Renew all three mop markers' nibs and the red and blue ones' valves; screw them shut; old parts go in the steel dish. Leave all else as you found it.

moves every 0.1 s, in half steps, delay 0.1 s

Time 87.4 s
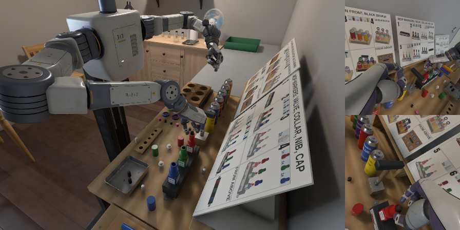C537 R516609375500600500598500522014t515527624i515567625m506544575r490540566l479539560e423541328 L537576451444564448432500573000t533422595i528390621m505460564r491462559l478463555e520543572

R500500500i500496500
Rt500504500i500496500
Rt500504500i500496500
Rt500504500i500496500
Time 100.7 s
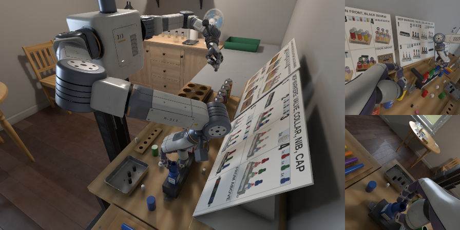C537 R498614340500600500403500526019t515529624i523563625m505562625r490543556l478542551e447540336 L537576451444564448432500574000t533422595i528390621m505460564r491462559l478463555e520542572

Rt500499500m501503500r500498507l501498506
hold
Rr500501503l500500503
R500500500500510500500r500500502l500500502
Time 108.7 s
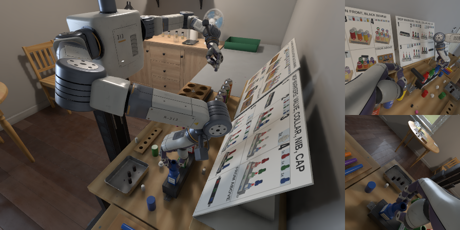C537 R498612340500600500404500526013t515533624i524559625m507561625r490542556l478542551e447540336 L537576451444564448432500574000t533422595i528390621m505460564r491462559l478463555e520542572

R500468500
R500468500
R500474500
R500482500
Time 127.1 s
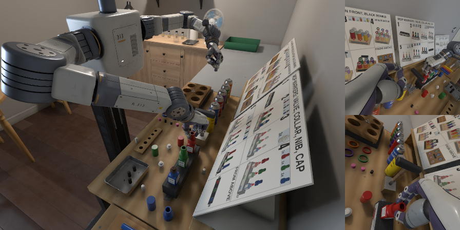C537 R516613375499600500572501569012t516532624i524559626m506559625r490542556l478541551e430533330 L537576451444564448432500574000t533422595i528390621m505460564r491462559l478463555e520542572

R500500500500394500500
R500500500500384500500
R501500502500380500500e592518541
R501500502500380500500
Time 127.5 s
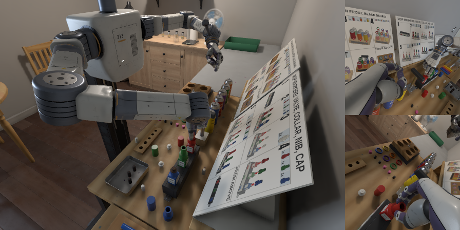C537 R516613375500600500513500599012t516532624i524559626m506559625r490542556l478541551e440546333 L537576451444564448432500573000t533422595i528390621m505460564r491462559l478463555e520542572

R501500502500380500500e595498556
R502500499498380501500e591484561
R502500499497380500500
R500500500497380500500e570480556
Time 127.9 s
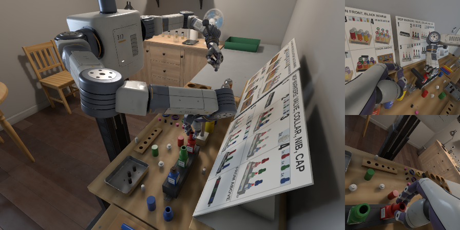C537 R516613375500600501438499579012t516532624i524559626m506559625r490542556l478541551e458547343 L537575451444564448432500574000t533422595i528390621m505460564r491462559l478463555e520542572

R500500500497380500500
R502500499496394501500
R502500499496410501500e525482526
R502496499497442500500
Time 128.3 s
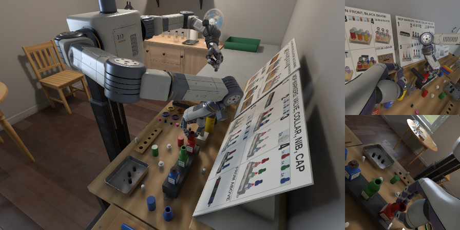C537 R516613376500600502401500514012t516532624i524559626m507559625r490542556l478541551e468544351 L537576452444564448432500574000t533422595i528390621m505460564r491462559l478463555e520542572

R500492497497472500500
R500486497
R502478499
R502470499499500498500e500474500
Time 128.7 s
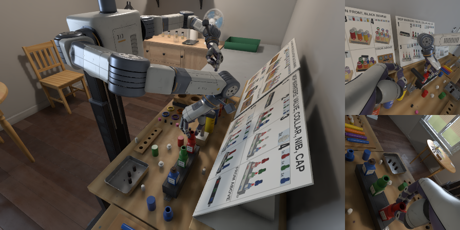C537 R516612375499600500401500487012t516532624i524559626m507559625r490542556l478541551e470541353 L537576451444564448432500574000t533422595i528390621m505460564r491462559l478463555e520542572

R500466500t500517494i498490496m499493497r499501499l500500499e502460503
R500470500e500462503
R500480500
R500490500
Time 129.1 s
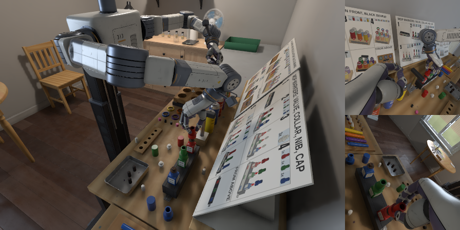C537 R516606375500600500401500487012t514532624i524558625m506559625r490543556l478542551e470535353 L537576451444564448432500574000t533422595i528390621m505460564r491462559l478463555e520542572

hold
Rt503518494m500492497
hold
hold
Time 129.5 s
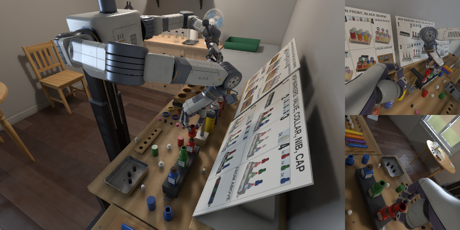C537 R516604375500600500401500487012t514532624i524558625m506559625r489543555l478541551e470534353 L537576451444564448432500574000t533422595i528390621m505460564r491462559l478463555e520542572

R497486507500516500500
R493474515500536500500
R484472533501564502500e484494484
R474482550501584502500e472496473
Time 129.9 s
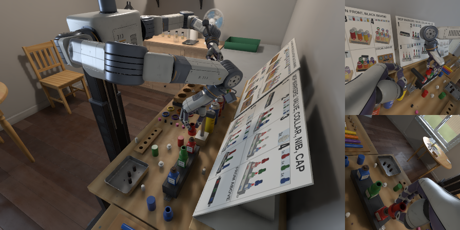C537 R515602377500600500400500498012t514532624i524558625m506559626r489543555l478541551e469534353 L537576451444564448432500573000t533422595i528390621m505460564r491462559l478463555e520542572

R467494562501598502500e458504461
R467508564501602502500e445508453
R469520561502606503500e439512450
R471528557504608502500e430508449
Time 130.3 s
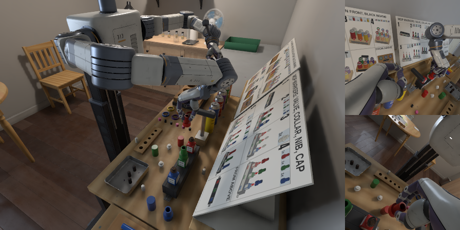C537 R510600387499600500416500555012t514532624i524558625m506559626r489543555l478541551e462534346 L537576452444564448432500574000t533422595i528390621m505460564r491462559l478463555e520542572

R472532551503608500500
R473538548503608500500
R476542543504606499500e420506458
R480548541503604498500e432494469
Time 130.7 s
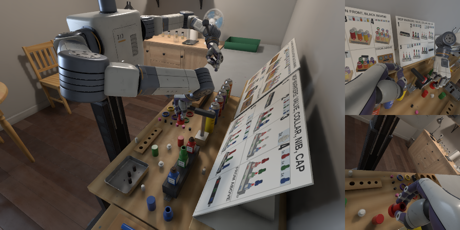C537 R505606397498600501473499596012t514532624i524558625m506560626r489543555l478541551e448536337 L537576451444564448432500574000t533422595i528390621m505460564r491462559l478463555e520542572

R484546533503592498500e449482479
R487542526503580498500t504517495e473470492
R490538521500570497500
R491532516500552497500
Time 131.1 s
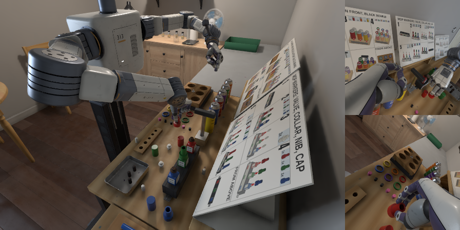C537 R502615404500600503534498594012t515532624i524558625m506559626r489543555l478541551e439533333 L537576451444564448432500573000t533422595i528390621m505460564r491462559l478463555e520542572

R494522512502536499500
R496516505502524499500e530452525
R495516503500522500500t501518494e521474517
R495516506500520500500e503512498
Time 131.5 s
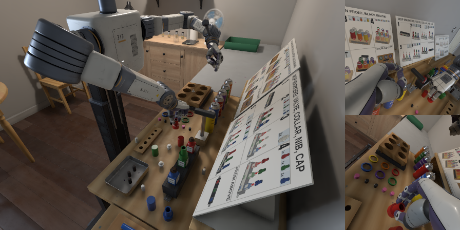C537 R501620406502600503559497580012t516531624i524558625m506559625r489543555l478541551e444522337 L537576452444564448432500574000t533422595i528390621m505460564r491462559l478463555e520542572

R497516507502522499500e480554478
R500514503502522499500e463578467
R498516501502524499500
R498514501500522500500
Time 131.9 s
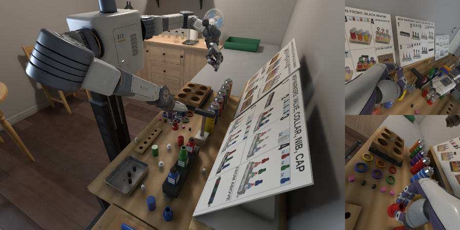C537 R500623407502600503570496571012t516532624i524558625m506559625r489543555l478541551e441529334 L537576452444564448432500574000t533422595i528390621m505460564r491462559l478463555e520542572

R498524504500530500500
R497540507500546500500
R498554504499556498500
R498552501500542497500
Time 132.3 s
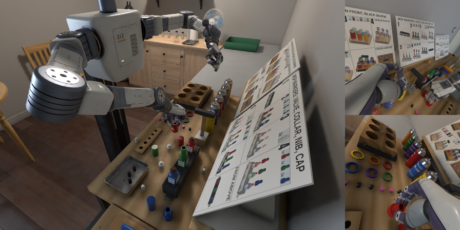C537 R499628408502600503583496555012t516532624i524558625m506559625r489543555l478541551e435546331 L537576452444564448432500573000t533422595i528390621m505460564r491462559l478463555e520542572

R500540500500520497500
R500526500
R501514502t501511497i499494498m500496498
Rt500502500i500499500m500499500
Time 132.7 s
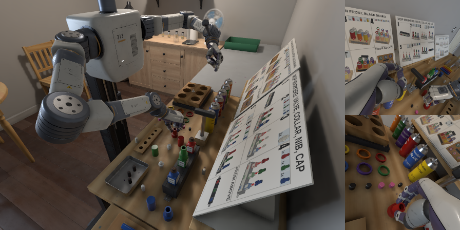C537 R499636408504600503592495538012t516532624i524558625m506559625r489543555l478541551e433559332 L537576451444564448432500573000t533422595i528390621m505460564r491462559l478463555e520542572

R500506500500498500500t500498500i500502500m500502500
Rt500497500i500504500m500504500
Rt500494500i500509500m500509500r500499502l500499501
Rt500494500i500508500m500508500
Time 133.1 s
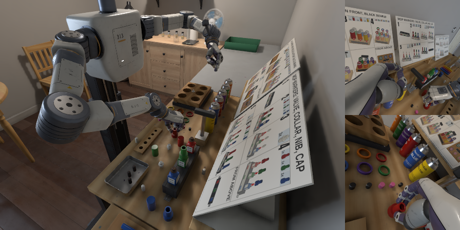C537 R499637408504600503592495539017t516529625i524561625m506561625r489543555l478541551e432560332 L537576451444564448432500573000t533422595i528390621m505460564r491462559l478463555e520542572

Rt500498500i500505500m500504500r500500505l500499504
Rr500499504l501499503
R500492500r500498507l501499506
R500482500r500499505e505480497
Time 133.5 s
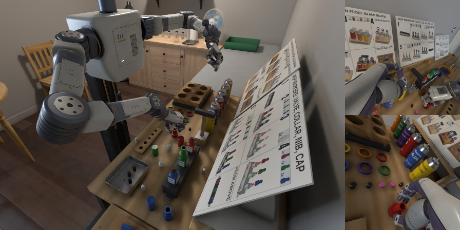C537 R499637408504600503592495539028t515525625i524568625m506568625r490542560l478540554e432560332 L537576451444564448432500574000t533422595i528390621m505460564r491462559l478463555e520542572

R500468500r500500504l501500504e504472495
R500460500
R500460500
R500464500
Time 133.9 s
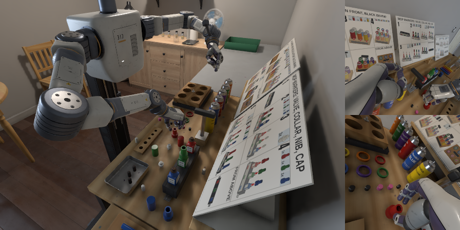C537 R499632408504600503592495539028t516525625i524568625m506568625r490541566l479539559e433556331 L537576451444564448432500574000t533422595i528390621m505460564r491462559l478463555e520542572

R500478500
R500490500
hold
hold
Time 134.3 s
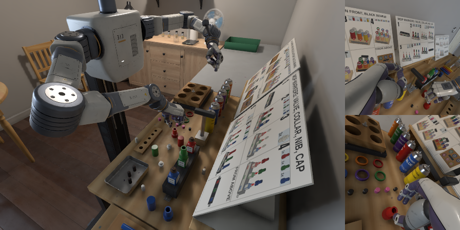C537 R499627408504600503592495539028t516525625i524568625m506568625r490541566l479539559e432553331 L537576451444564448432500574000t533422595i528390621m505460564r491462559l478463555e520542572

Ri500501500
Rt499494501i499508502m500493495
Rt499481502i497521502m499482481
Rt500471500i496530500m499479466
Rt500471497i493526496m501485460
Rt500481497i494515496m501494471
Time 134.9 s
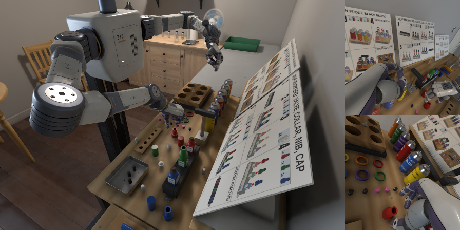C537 R499627408504600503592495539048t515507627i521590628m505549604r490541566l479539559e432552331 L537576451444564448432500573000t533422595i528390621m505460564r491462559l478463555e520542572

Rm501498488
Rm500500495
hold
R500494493t500510501i499490501
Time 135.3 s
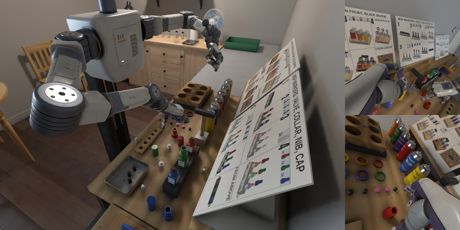C537 R499627408504600503592495539070t515489623i516604624m506543576r490541566l479539559e432552331 L537576451444564448432500573000t533422595i528390621m505460564r491462559l478463555e520542572

R499478474500502500500t500516501i499488501
R498462445498504501500t500515501i500487500
R498448413500506503500t500512500i500489500
R498444389500508503500t500513500i500488500
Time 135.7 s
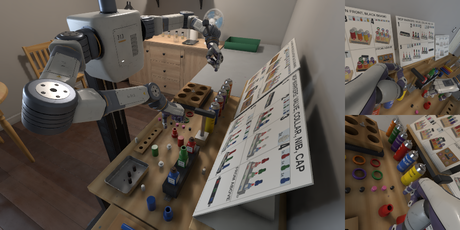C537 R499623404504600502592495538049t515503624i515591625m506543574r490541566l479539559e428549329 L537576451444564448432500574000t533422595i528390621m505460564r491462559l478463555e520542572

R500444374500510503500t500513500i500488500e406434487
R496450369500510503500t500511500i500488500
R498454367500510503500t500509500i500488500
R497460366498510504500t500508500i500495500
